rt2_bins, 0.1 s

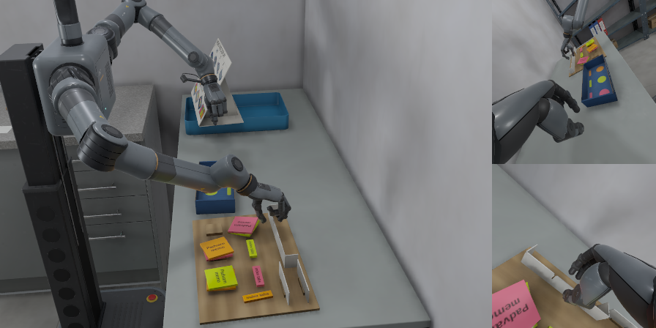R 609 -322 87, 10 1 -99, 99 11 10, 31, tips 17 23 124, 26 69 125, 6 70 125, -13 40 66. L 464 231 171, 4 -8 -100, -38 92 -8, 10, tips 17 -28 124, 25 -65 125, 6 -44 75, -13 -40 67. Base. Camera 454 -1511 909, 6 88 -47, 100 -9 -3

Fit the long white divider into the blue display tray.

0 131 125 126 128 128 125 176 128 128 128 128 128 128 128 128 128 128 128 128 128 128 128 128 128 128 229 128 128 128 128 128 128 128 128 128 128 128 128 128 128 128
